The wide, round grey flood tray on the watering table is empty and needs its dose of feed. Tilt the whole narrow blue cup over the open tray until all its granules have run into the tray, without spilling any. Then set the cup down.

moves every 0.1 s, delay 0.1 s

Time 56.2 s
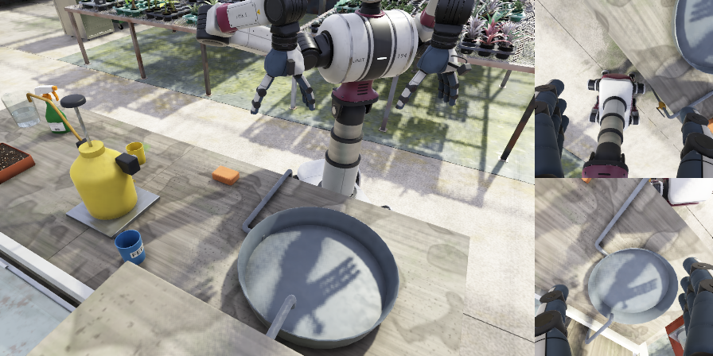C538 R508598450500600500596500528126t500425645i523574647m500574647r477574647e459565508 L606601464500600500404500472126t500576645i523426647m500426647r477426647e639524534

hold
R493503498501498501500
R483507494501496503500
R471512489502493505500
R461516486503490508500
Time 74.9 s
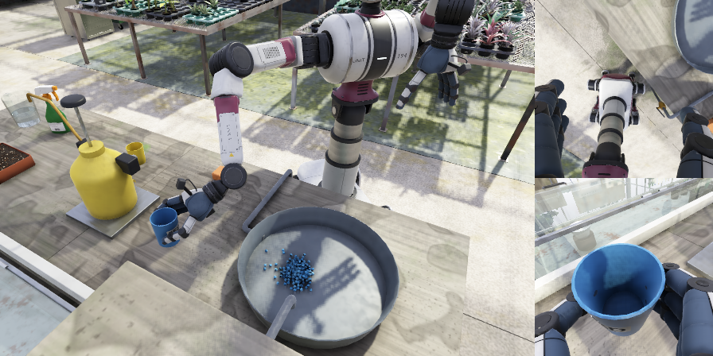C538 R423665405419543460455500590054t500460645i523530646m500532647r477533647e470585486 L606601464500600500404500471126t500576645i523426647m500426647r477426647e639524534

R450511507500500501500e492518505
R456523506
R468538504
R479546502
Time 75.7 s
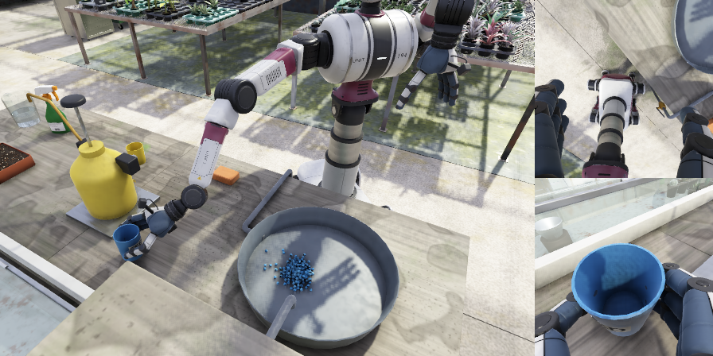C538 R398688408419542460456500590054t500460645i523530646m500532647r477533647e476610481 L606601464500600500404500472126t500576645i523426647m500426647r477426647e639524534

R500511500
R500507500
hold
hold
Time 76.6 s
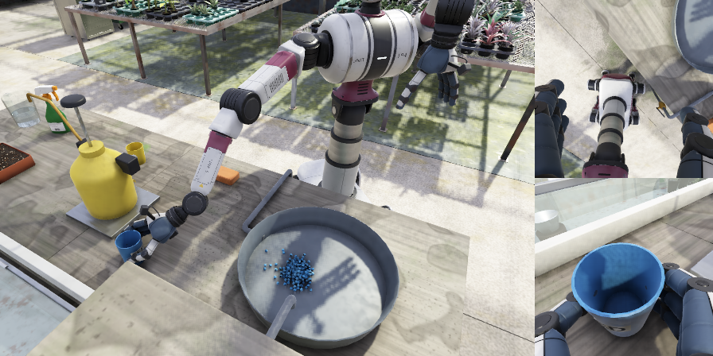C538 R398692408419542460455500590055t500460645i523530646m500532647r477533647e478614481 L606601464500600500404500471126t500576645i523426647m500426647r477426647e639524534

Rt500497500i500503500m500503500r500503500
Rt500496500i500504500m500504500r500504500
Rt500492500i500512500m500511500r500510500
Rt500491500i500514500m500512500r500512500
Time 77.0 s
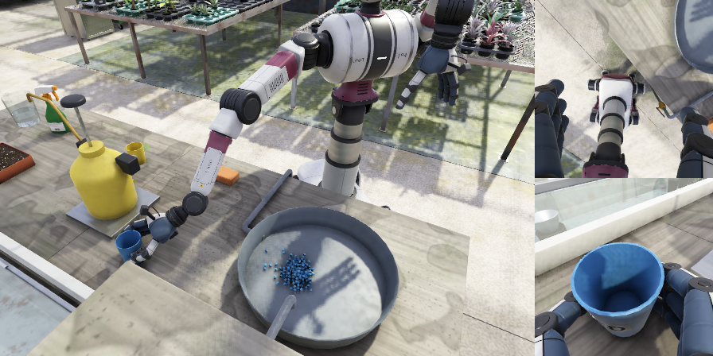C538 R398692408419542460455500590062t500456645i523533646m500536647r477536647e478614481 L606601464500600500404500471126t500576645i523426647m500426647r477426647e639524534

Rt500496500
Rr500505499
Ri500503500
R502496501t500493500i500509500m500508500r500508500
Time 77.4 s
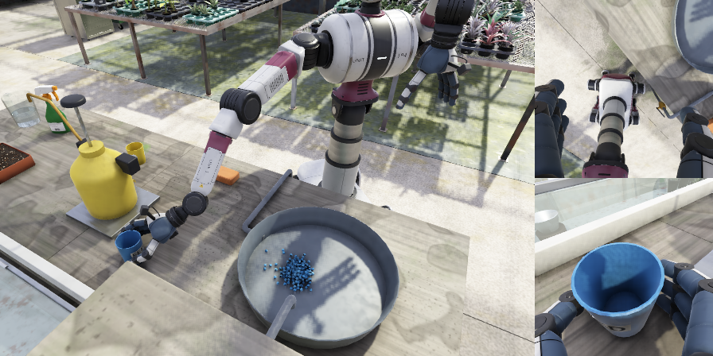C538 R398692408419542460455500590078t500451645i523546646m500546647r477547647e478614481 L606601464500600500404500471126t500576645i523426647m500426647r477426647e639524534

R506488502t500485500i500516500m500516500r500516500e490480503
R511475505t500477500i500523500m500521500r500518501e482463507
R517462509t500478500i500516501m500516501r500516501e476450514
R522455511t500486499m500509500r500509500e474448522 Le500500500
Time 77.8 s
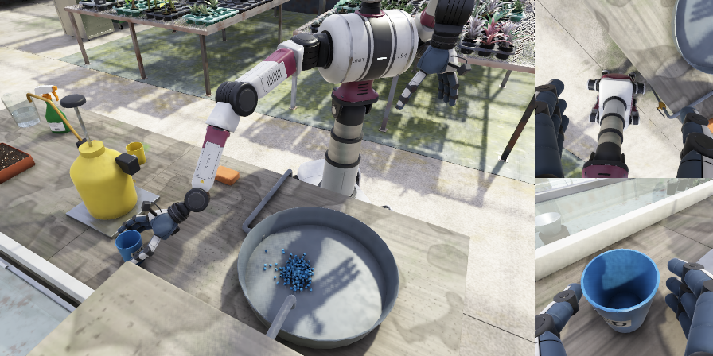C538 R401685409419542460455499590112t500435645i523565647m500564647r477564647e471600484 L606601464500600500404500471126t500576645i523426647m500426647r477426647e639524534

R524453512i500506499m500507499r500508499e475454529
R523456511e477466530
R521462509t500498500e484473525
R514474507e492481515
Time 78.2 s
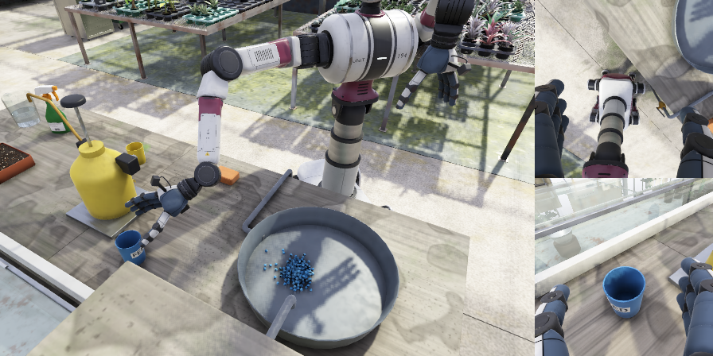C538 R411666414419543460455500589126t500426645i523573647m500573647r477573647e461584496 L606601464500600500404500471126t500576645i523426647m500426647r477426647e639524534

R506487504i500501500e498490505
R501497501e500497501
Re501499499
hold
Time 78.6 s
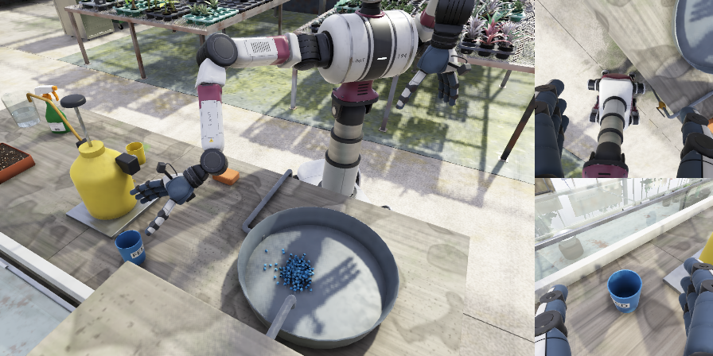C538 R414661416419542460455500590126t500424645i523574646m500574647r477574647e461582497 L606601464500600500404500472126t500576645i523426647m500426647r477426647e639524534

hold
hold
hold
hold
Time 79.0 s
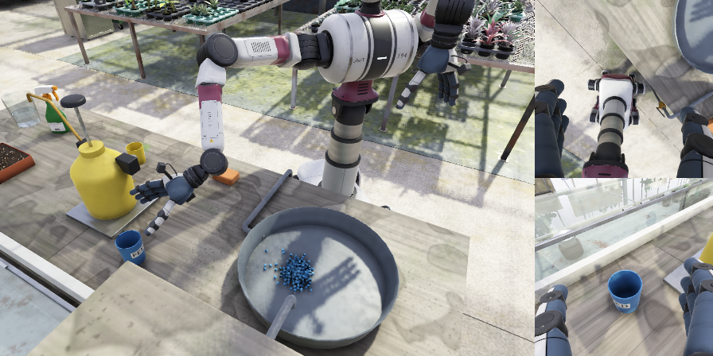C538 R413661416419542460456500590126t500424645i523574646m500574647r477574647e461581497 L606601464500600500404500471126t500576645i523426647m500426647r477426647e639524534

hold
hold
hold
hold
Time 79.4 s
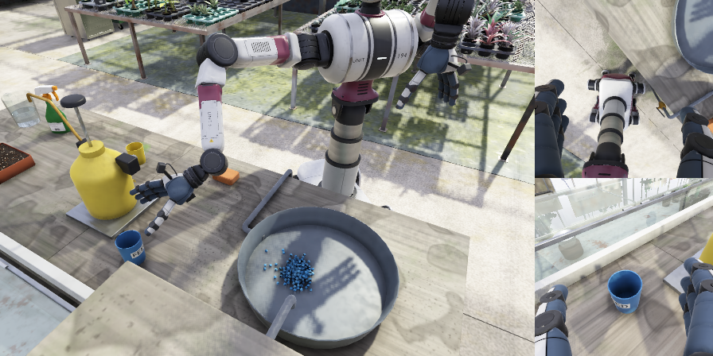C538 R413661416419542460456500590126t500424645i523574646m500574647r477574647e461581497 L606601464500600500404500471126t500576645i523426647m500426647r477426647e639524534

hold
hold
hold
hold
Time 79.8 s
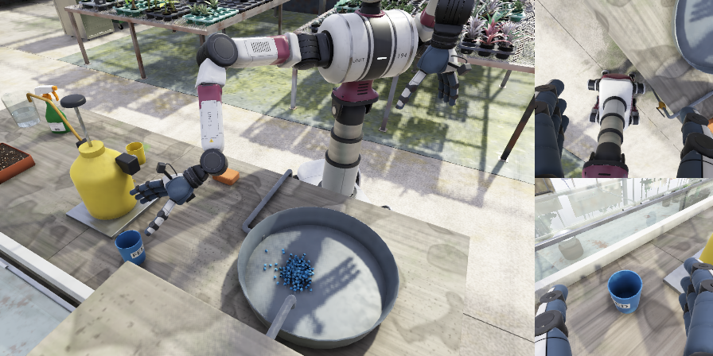C538 R413661416419542460456500590126t500424645i523574646m500574647r477574647e461581497 L606601464500600500404500471126t500576645i523426647m500426647r477426647e639524534

done
